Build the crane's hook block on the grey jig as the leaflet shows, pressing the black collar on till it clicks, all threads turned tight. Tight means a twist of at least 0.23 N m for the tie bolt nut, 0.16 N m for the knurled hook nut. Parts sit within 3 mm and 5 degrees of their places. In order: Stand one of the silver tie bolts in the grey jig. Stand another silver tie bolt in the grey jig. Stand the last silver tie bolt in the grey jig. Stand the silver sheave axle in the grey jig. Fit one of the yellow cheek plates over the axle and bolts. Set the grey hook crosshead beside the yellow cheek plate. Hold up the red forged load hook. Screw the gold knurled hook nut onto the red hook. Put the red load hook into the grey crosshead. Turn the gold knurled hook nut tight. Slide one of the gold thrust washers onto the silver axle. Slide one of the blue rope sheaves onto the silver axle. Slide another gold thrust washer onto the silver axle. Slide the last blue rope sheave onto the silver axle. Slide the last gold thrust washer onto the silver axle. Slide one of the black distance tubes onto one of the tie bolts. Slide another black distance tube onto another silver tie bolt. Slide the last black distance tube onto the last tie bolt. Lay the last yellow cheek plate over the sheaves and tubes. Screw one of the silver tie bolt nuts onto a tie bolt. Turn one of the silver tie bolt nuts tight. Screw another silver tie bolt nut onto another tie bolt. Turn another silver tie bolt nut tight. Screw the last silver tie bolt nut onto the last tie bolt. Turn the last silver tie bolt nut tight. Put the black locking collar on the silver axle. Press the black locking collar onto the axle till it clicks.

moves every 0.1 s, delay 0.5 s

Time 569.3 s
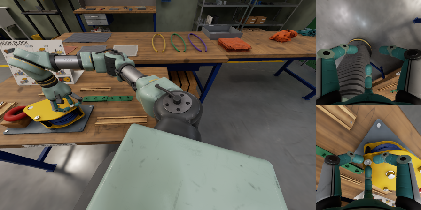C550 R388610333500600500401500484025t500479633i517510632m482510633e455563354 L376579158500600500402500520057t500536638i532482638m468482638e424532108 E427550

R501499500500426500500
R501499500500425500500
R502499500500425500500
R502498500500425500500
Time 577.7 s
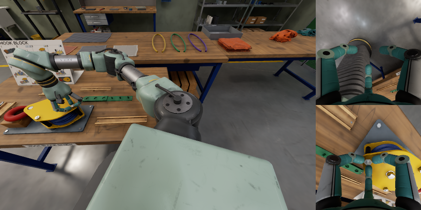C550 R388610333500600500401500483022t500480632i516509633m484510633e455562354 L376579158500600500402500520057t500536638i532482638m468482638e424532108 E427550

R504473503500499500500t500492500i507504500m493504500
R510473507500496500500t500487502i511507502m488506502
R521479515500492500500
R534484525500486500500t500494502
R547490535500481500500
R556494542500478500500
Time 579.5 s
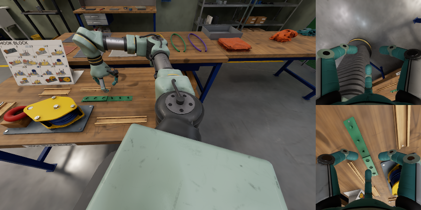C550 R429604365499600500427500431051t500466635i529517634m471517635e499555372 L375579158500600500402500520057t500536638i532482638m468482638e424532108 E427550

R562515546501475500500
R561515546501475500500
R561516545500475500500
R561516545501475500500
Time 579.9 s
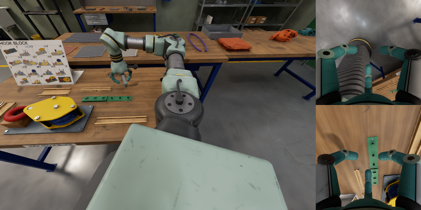C550 R448609379500600499448500414051t500466635i529517634m471517635e518556373 L375579158500600500402500520057t500536638i532482638m468482638e424532108 E427550

R561516545501475500500
R561516545501475500500
R560516545501475500500
R560516544501475500500e508502498
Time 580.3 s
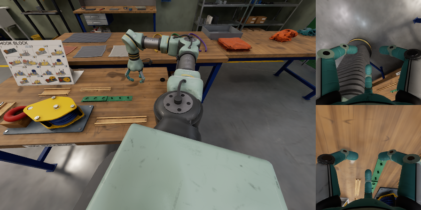C550 R467614394500600500473500404051t500466635i529517634m471517635e533555370 L375579158500600500402500520057t500536638i532482638m468482638e424532108 E427550

R554514540501477500500
R546512534501481500500
R533508524501486500500
R519504513
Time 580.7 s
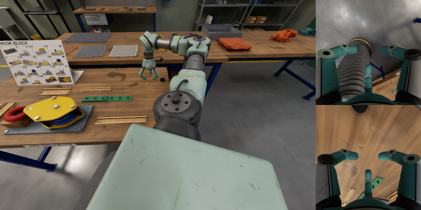C550 R485619409500600500499500400051t500466635i529517634m471517635e542554367 L375579158500600500402500520057t500536638i532482638m468482638e423532108 E427550

hold
hold
hold
hold
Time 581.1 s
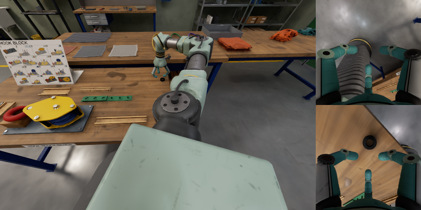C550 R502624422500600500524500403051t500466635i529517634m471517635e544554366 L375578158500600500402500520057t500536638i532482638m468482638e423532108 E427550

hold
hold
R500498498
hold
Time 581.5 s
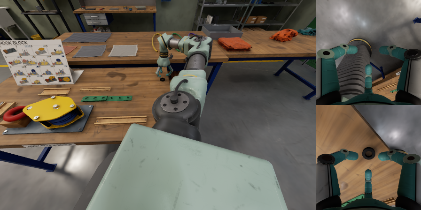C550 R507626426500600500531500405051t500466635i529517634m471517635e543554366 L375578158500600500402500520057t500536638i532482638m468482638e423532108 E427550

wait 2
R500505497
R500513496
R500520496
R500523497
R500521498
R501517499t500505498i497498498m504498498
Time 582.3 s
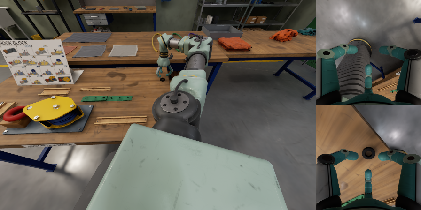C550 R507625425500600500531500405051t500466635i529517634m471517635e543554366 L375578158500600500402500520057t500536638i532482638m468482638e423532108 E427550

R500511499t500506498i496497498
R500507499500500500500m504498498
Ri496497499m503499499
R501501499i495498500m505497500
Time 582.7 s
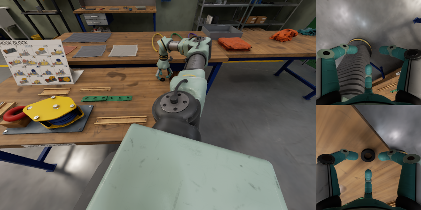C550 R507631425500600500531500405051t500466635i529517634m471517635e543555367 L375578158500600500402500520057t500536638i532482638m468482638e423532108 E427550

Ri496498500
Rt500506500i500501500m504497500
Rt500501499i499499499m501500499
Rt500503498i495497497m504498497
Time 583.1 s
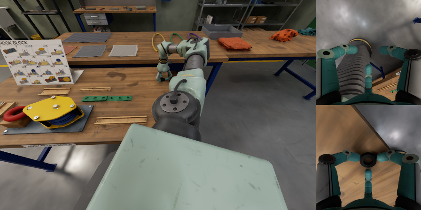C550 R507636425500600500531500405043t500471633i526515633m474515633e541555367 L375578158500600500402500520057t500536638i532482638m468482638e423532108 E427550

Rt500504497i492495496m507496495
hold
Rm506496497
hold
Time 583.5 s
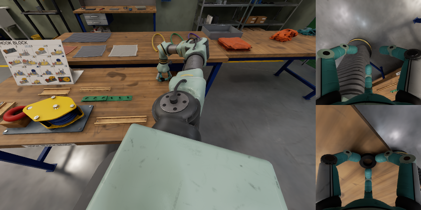C550 R507636425500600500531500405037t500472633i523513633m478513633e541556367 L375578158500600500402500520057t500536638i532482638m468482638e423532108 E427550

R500496499
R501491499
R500484498
R499476497500499500500
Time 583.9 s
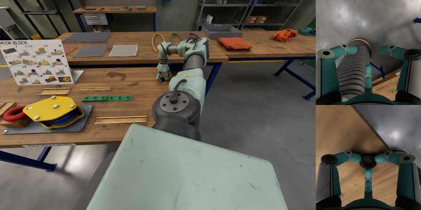C550 R507637425500600500531500405035t500473632i521513632m478513632e541556367 L375578158500600500402500520057t500536638i532482638m468482638e423532108 E427550

R490471492500498500500
R478468484500495500500
R464468475500493500500t500505498i493496497m508496497
R453470467500492500500t500506497i492495496m509496496
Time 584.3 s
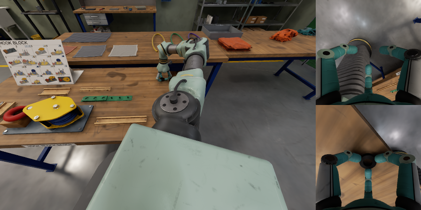C550 R507636425500600500531500405035t500473632i521513632m478512632e541555367 L375578158500600500402500520057t500536638i532482638m468482638e423532108 E427550

R445473462500491500500
R441476459500490500500
R439479458500490500500t500506497
R439481458500490500500i491496495m507495496
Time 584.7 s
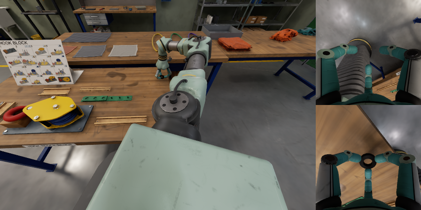C550 R504629423500600500532500405035t500473632i521513632m478512632e543554366 L375578158500600500402500520057t500536638i532482638m468482638e423532108 E427550

R438483457499490500500
R438484457499490500500
R438485457499490500500
R438485457500490501500e454505509 Le499499501
